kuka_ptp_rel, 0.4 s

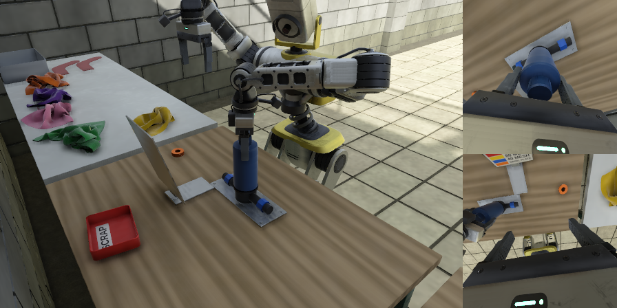R joints 145 23 -113 84 -41 98 -125, 392 -96 367, 0 0 -100, 0 -100 0, 110. L joints 121 38 -111 107 113 -83 18, 412 143 176, 0 0 -100, 71 71 0, 71. Torso joints 390. Base. Camera 965 749 644, -55 -66 -51, -76 65 -3

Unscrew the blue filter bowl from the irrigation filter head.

R: PTP_REL {A1 -0.08, A2 0.11, A3 -0.06, A4 0.35, A5 -0.08, A6 -0.28, A7 0.11}
L: PTP_REL {A1 4.39, A2 -1.58, A3 -5.79, A4 0.24, A5 2.91, A6 3.90, A7 48.76}
L: GRIP(61.1)
SET_torso({t1 1.8})
